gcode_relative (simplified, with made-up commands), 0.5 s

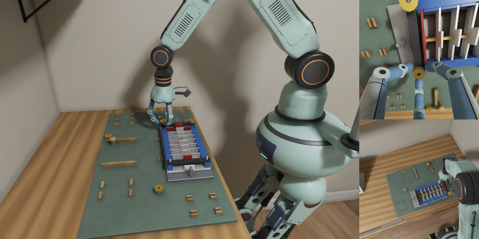R 457 -109 926, 0 0 -100, 60 80 0, 30, tips 0 -23 147, 20 11 147, -20 11 147. Base. Camera 524 690 1353, -14 -87 -47, -99 15 2

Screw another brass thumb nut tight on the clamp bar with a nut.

G91 G1 X-0.7 Y0.5 Z0.0 A0.3 B0.3 C60.7 S29.7
